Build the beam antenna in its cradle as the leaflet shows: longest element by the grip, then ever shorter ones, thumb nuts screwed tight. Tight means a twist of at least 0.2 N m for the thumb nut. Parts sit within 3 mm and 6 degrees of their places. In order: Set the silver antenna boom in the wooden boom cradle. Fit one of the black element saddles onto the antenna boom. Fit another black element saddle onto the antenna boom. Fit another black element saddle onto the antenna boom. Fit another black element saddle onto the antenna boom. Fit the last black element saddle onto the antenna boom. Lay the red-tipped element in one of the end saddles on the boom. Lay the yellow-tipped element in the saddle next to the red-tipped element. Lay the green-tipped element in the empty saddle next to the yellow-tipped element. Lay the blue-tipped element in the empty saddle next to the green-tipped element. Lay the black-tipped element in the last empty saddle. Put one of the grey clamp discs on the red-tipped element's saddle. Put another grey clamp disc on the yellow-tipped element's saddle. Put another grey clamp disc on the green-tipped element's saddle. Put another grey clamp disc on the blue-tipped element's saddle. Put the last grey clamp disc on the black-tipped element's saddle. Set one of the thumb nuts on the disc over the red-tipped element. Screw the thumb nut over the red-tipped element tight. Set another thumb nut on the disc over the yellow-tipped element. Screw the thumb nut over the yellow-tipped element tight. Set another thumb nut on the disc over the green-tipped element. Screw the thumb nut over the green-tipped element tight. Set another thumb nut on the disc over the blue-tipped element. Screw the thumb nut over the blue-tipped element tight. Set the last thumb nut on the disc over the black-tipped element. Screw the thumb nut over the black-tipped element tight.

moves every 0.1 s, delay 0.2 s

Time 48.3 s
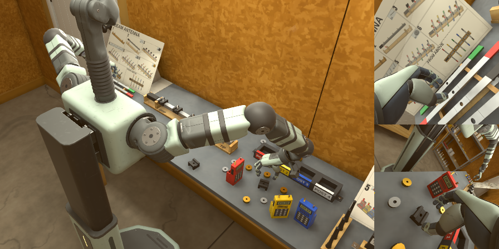C540 R571741460500600500409500541045t513510604i520569605m505568605r492534555e548645429 L394737637500600500432500427020t513477605i520444605m505444605r492467556e364649563

hold
R500500499
L501498499
hold
R500499498
L499499498
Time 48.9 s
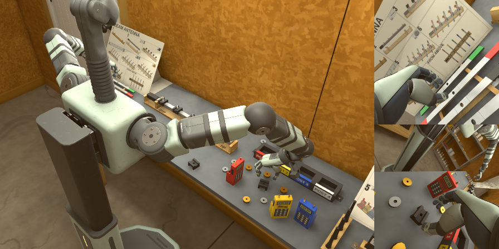C540 R572741460500600500409500541045t513510604i520569605m505568605r492534555e548645429 L394737637500600500432500427020t513477605i520444605m505444605r492467556e364648563

hold
R498505499
R495516500
R495522500
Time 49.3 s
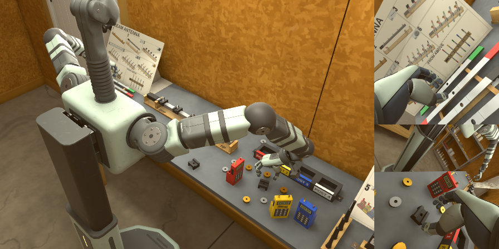C540 R571742460500600500409500541045t513510604i520569605m505568605r492534555e548645429 L394737637500600500432500427020t513477605i520444605m505444605r492467556e364648563

R496521500
R498517499
R499513499
R499508499t500504500i500496500m500496500
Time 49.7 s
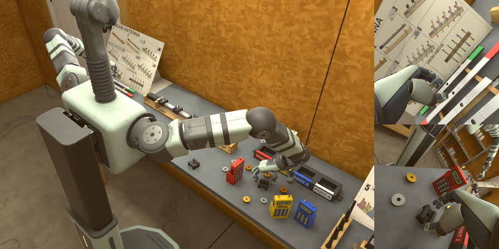C540 R570751460500600500409500541045t513510604i520569605m505568605r492534555e549652430 L394737637500600500432500427020t513477605i520444605m505444605r492467556e364648563

R499504499t500506500i500495500m500495500
Ri500495500m500495500
Rt500504500i500495500m500495500
Rt500504500i500496500
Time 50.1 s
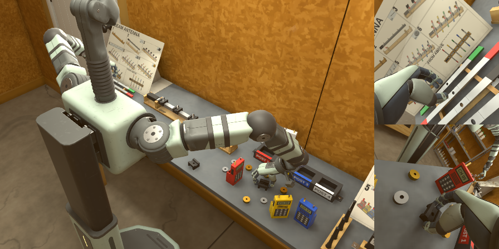C540 R570753460500600500409500541036t513515604i519564605m505564605r492534555e550654431 L394737637500600500432500427020t513477605i520444605m505444605r492467556e364648563

R500500499499500500500t501508499m500496499r500500499
Rt502521495i499492499m500491497r500500498
Rt503528491i499488497m500487495r500500497
Rt502523493i499489497m499489496
